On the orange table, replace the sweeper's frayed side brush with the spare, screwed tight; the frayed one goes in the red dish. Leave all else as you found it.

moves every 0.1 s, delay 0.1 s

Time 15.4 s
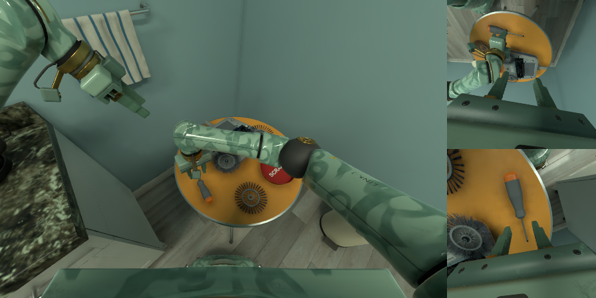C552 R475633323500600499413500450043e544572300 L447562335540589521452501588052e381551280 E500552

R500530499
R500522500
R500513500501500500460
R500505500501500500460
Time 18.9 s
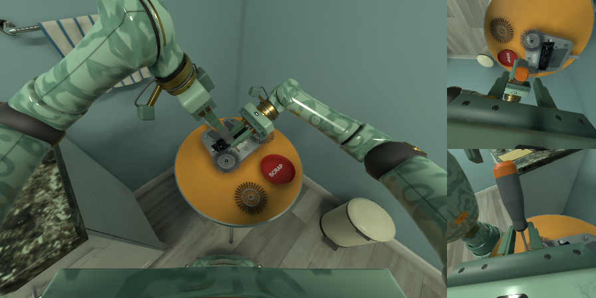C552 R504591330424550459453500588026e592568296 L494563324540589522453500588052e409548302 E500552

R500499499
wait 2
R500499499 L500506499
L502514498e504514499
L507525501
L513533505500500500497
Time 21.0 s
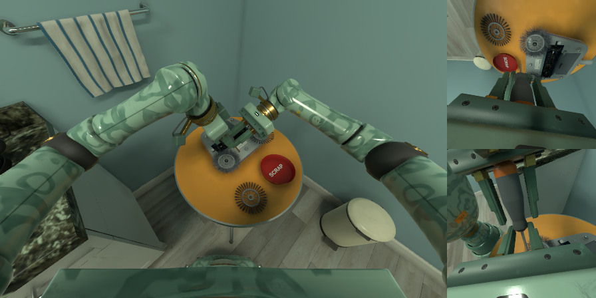C552 R504591329424551460453500588026e593568296 L503585328540589522452499588049e416566300 E500552

hold
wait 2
L500501499
L501502500500500500460
L501502500500500500460
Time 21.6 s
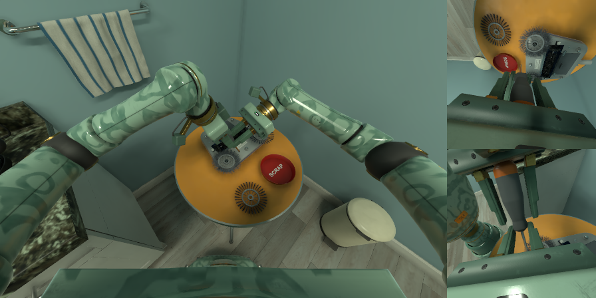C552 R505591329424551459453500588026e593568296 L503585328540589522452499588049e416566300 E500552

L501501499500500500467
hold
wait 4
R499498500500500500522
hold
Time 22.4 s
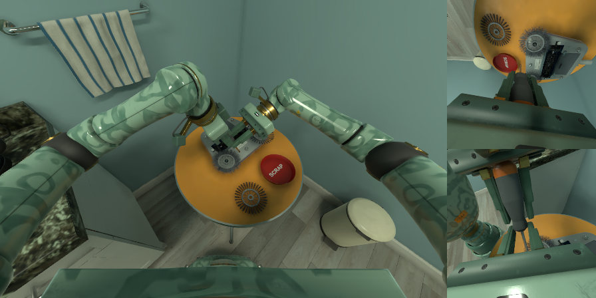C552 R505591329424551459453500588026e593568296 L503585328540589522452499588032e416566300 E500552

hold
hold
R504498501
R511493505
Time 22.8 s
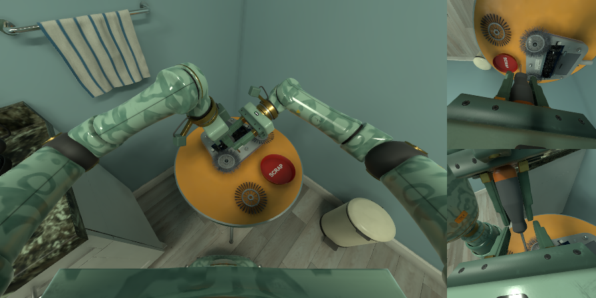C552 R504591329424551459453500588048e593568296 L503586328540589522453500588032e417566300 E500552

R518488509
R521485511 L500499500
R519492513501502499494 L498500501499500502500
R513506516503504495500 L495501502497500505500
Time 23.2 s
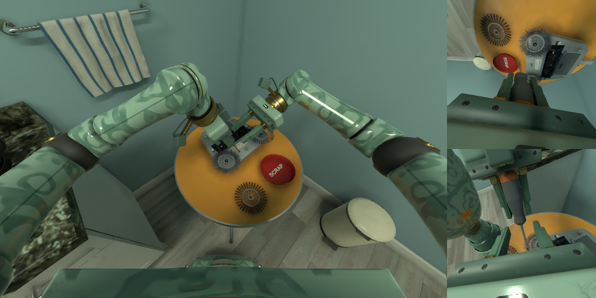C552 R512586334424551460453500588048e595565297 L503586328540589522453500588032e417566300 E500552

R509520522505507491490 L492503503495500508500
R509528528507509488500 L489504504494500511500
R510533532508511487489 L487505505493500513500
R511534534508511486500 L486504505493500514500
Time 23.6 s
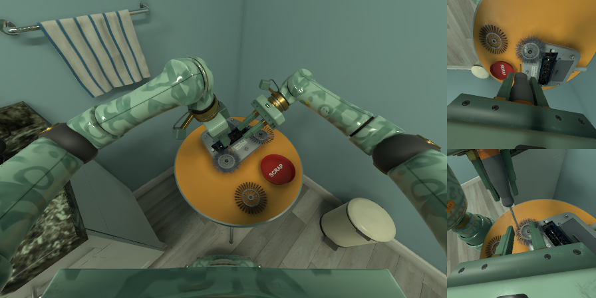C552 R516595344428563472462498593021e594564297 L499587330528595515453500588032e418561302 E500552

R512534534508512485490 L486504505493500514500
R512534534509512485500 L486504505493500514500
R512535533509512486489 L487503505493500513500
R512537532508511487500 L490502503494500511500
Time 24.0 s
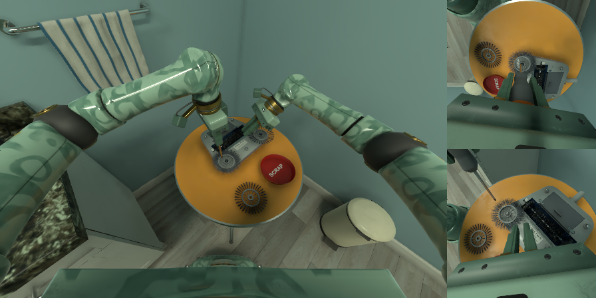C552 R521609358440579491477494597000e590564299 L494590332508600505453500588032e422553306 E500552

R509538525506509489500 L493501502496500507500
R505537514504505493500e487508501
R502533505e491509499
R500527501
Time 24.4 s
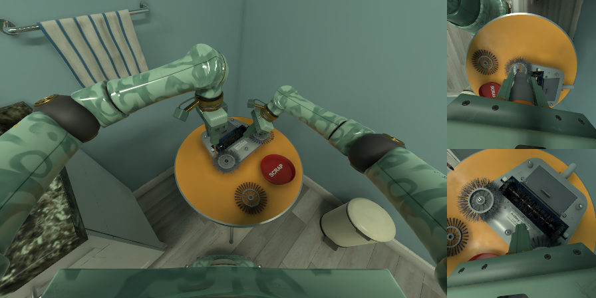C552 R525624366450586502485489598000e584567300 L491590333500600499453500588032e425548307 E500552

R499520500501501500500
R499512499
R500506499
hold
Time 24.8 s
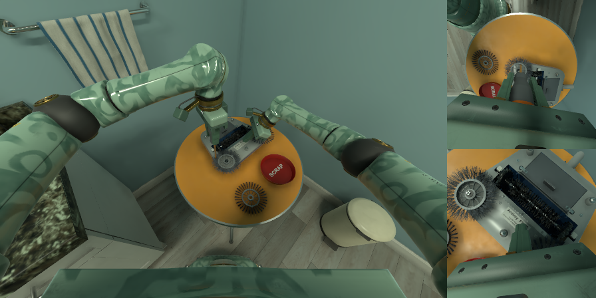C552 R525632366450586503486489598000e581570300 L491590333500600500453500588032e425548307 E500552

hold
R500499500
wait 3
R500500499
R500502499
R500505499
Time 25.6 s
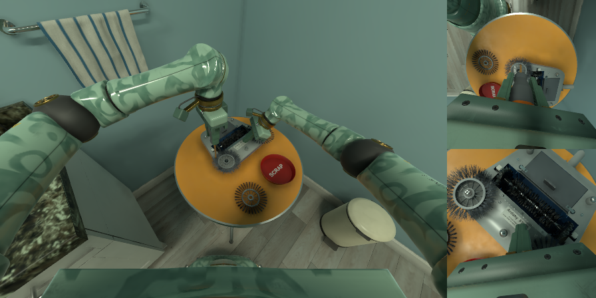C552 R525632366450586503486488598000e581570300 L491590333500600500453500588032e425548307 E500552

R500506500
R500506500
R500506500
hold
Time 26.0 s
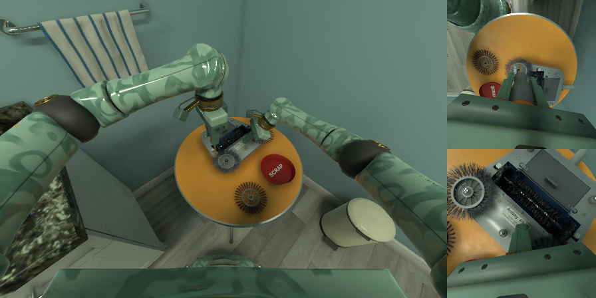C552 R525634367449586503486488598000e580571300 L491590333500600500453500588032e425548308 E500552

hold
L506502504500498501500
R500507500 L512505507500496501500
L519512510501494501500
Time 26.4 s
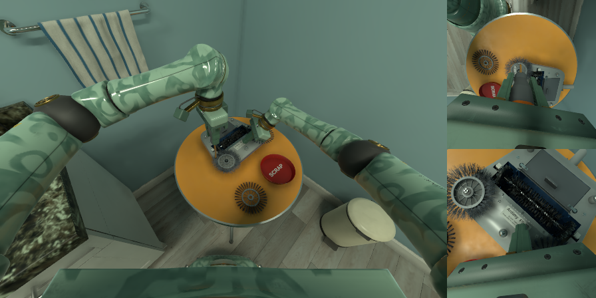C552 R525634367449586503486488598000e580571300 L491590333500600500452500588032e426549308 E500552

L522520512501492501500
L520524511501493501500
L516523509501495501500
L509515505
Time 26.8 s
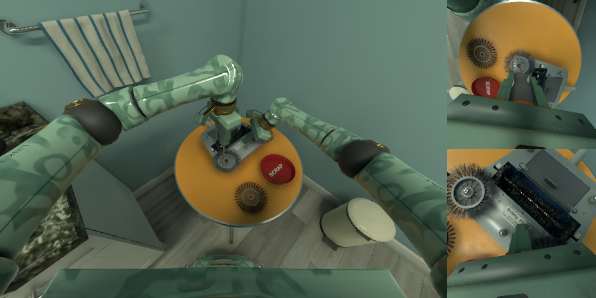C552 R525634367449586503486489598000e580571300 L499596337498600500444499583032e436552308 E500552

hold
L500500501500499500500
R500506500
hold
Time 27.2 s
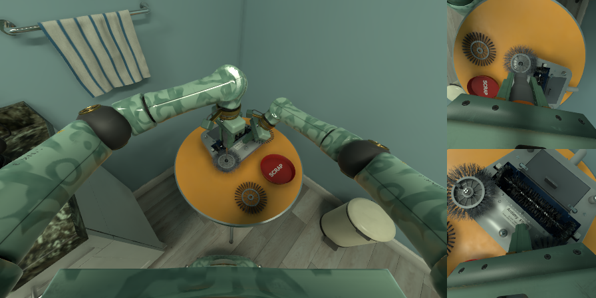C552 R525633367449586503486489598000e580571300 L502601339497600500442498581032e439554308 E500552

R500507500
hold
L500500502
hold
hold
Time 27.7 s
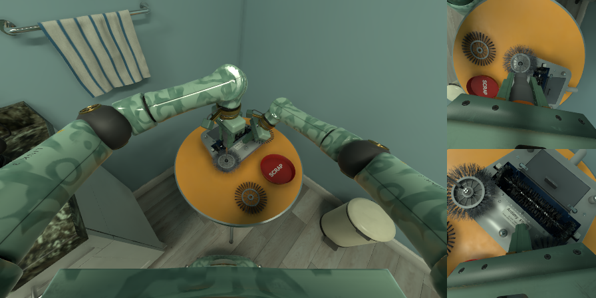C552 R525633367449586503486489598000e580571300 L502601339497600500441498581032e439554308 E500552

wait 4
L501501501
L501504501
L501507500
L500508500500498500500
L500505500500486500500
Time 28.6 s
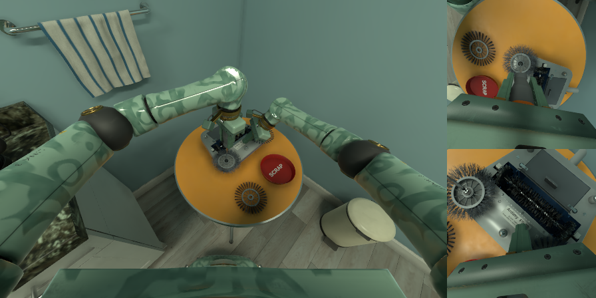C552 R525633367449586503486489598000e580571300 L503603339497600500441498581032e439555308 E500552

L500505500500472500500
L500504500500465500500
L501502500500466500500
L500502500500477500500
